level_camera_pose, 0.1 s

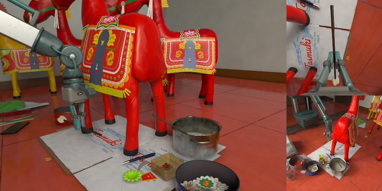R -229 242 650, 0 100 0, -64 0 -77, 5. Base. Camera 374, -1 23 97, 100 4 0
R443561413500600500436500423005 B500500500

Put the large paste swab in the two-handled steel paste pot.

R443559412500600500438500421000
